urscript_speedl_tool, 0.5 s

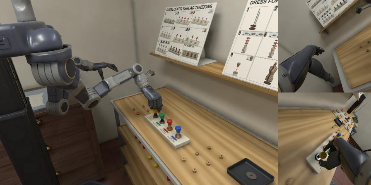R 48 505 889, 0 100 1, 71 1 -71, 22, tips 16 21 124, 16 72 126, 6 43 74, -10 40 66, -22 39 60. L -232 388 1188, 45 87 21, -78 50 -37, 96, tips 15 12 123, 21 -106 124, 4 -106 125, -13 -107 122, -28 -104 102. Base. Camera 589, -3 41 91, 100 8 0

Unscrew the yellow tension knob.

speedl(in_tool([0.002, 0.000, -0.001, -0.01, 0.01, 1.67]), a=5) # right
rq_move(197) # right
set_thumb([0.000, 0.000, 0.000]) # right
set_index([0.000, 0.000, 0.000]) # right
set_middle([0.000, 0.000, 0.000]) # right
set_ring([0.000, 0.000, 0.000]) # right
set_little([0.000, 0.000, 0.000]) # right
speedl(in_tool([0.000, 0.000, 0.000, 0.00, 0.00, 0.00]), a=5) # left
rq_move(0) # left
set_thumb([0.000, 0.000, 0.000]) # left
set_index([0.000, 0.000, 0.000]) # left
set_middle([0.000, 0.000, 0.000]) # left
set_ring([0.000, 0.000, 0.000]) # left
set_little([0.000, 0.000, 0.000]) # left
set_base([0.000, 0.000, 0.000])
